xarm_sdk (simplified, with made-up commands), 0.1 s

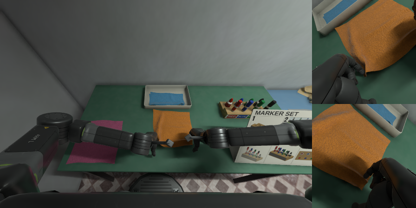R 298 -196 33, -24 8 -97, 97 5 -24, 38, tips 15 10 124, 15 84 125, 6 43 74, -10 40 66, -21 39 59. L 277 5 31, -24 -12 -96, -97 8 23, 39, tips 15 -10 124, 15 -84 126, 6 -44 74, -10 -40 66, -21 -39 59. Base. Head 0 52. Camera 66 -1 677, 62 0 -79, 0 -100 0
right.set_servo_cartesian([298.1, -195.8, 33.0, -166.2, -4.9, 91.8])
right.set_gripper_position(340)
right.move_thumb(15.0, 10.2, 124.5)
right.move_index(14.7, 83.8, 125.2)
right.move_middle(6.0, 43.3, 74.3)
right.move_ring(-9.8, 40.0, 65.9)
right.move_little(-21.5, 39.0, 59.4)
left.set_servo_cartesian([277.5, 5.4, 30.9, 166.3, -7.9, -92.9])
left.set_gripper_position(341)
left.move_thumb(14.9, -10.1, 124.4)
left.move_index(15.3, -83.6, 125.7)
left.move_middle(6.3, -43.7, 73.9)
left.move_ring(-9.8, -39.9, 66.0)
left.move_little(-21.5, -39.1, 59.3)
base.move(0.0, 0.0, 0.0)
head.move(0.1, 51.9)

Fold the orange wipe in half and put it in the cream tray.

right.set_servo_cartesian([292.0, -195.5, 33.0, -166.2, -4.9, 91.7])
right.set_gripper_position(339)
right.move_thumb(15.0, 9.7, 124.5)
right.move_index(14.5, 84.3, 125.8)
right.move_middle(5.9, 43.3, 74.5)
right.move_ring(-9.9, 39.9, 65.8)
right.move_little(-21.6, 39.1, 59.5)
left.set_servo_cartesian([272.6, 5.7, 31.7, 166.3, -7.8, -92.9])
left.set_gripper_position(339)
left.move_thumb(14.9, -10.4, 124.4)
left.move_middle(6.3, -43.7, 74.0)
left.move_ring(-9.9, -39.9, 65.6)
left.move_little(-21.3, -39.1, 59.4)
base.move(0.0, -0.1, 0.0)
